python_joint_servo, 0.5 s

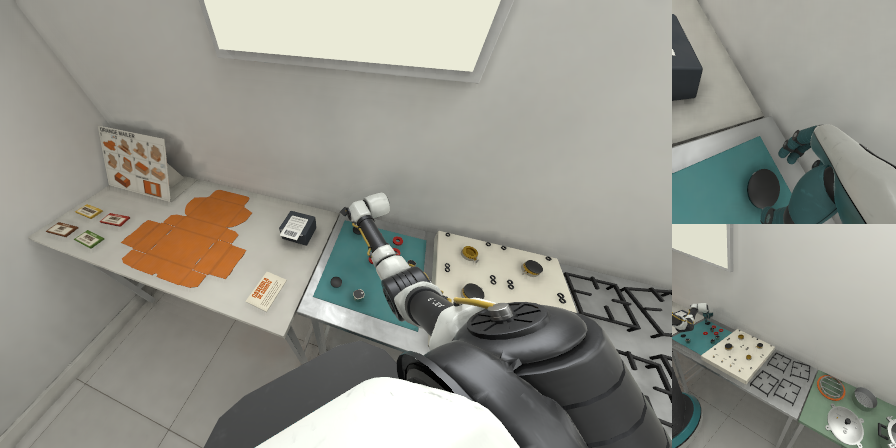R joints 27 16 61 9 -53 8, 579 -395 58, -1 0 -100, 97 -25 0, 61, tips 15 9 124, 23 85 125, 7 85 125, -9 40 66, -21 39 60. Torso joints 460. Base. Head -26 49. Camera 62 -38 760, 59 -28 -75, -44 -90 0
arm.servo_j([0.477, 0.276, 1.062, 0.150, -0.917, 0.144])
arm.gripper.move(0.061)
arm.move_thumb(0.015, 0.009, 0.124)
arm.move_index(0.023, 0.085, 0.125)
arm.move_middle(0.007, 0.085, 0.125)
arm.move_ring(-0.009, 0.040, 0.066)
arm.move_little(-0.021, 0.039, 0.060)
torso.move(0.460)
base.move(0.000, 0.000, 0.000)
head.move(-0.451, 0.851)

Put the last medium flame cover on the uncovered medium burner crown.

arm.servo_j([0.478, 0.270, 1.029, 0.146, -0.883, 0.143])
arm.move_thumb(0.015, 0.008, 0.124)
arm.move_ring(-0.010, 0.040, 0.066)
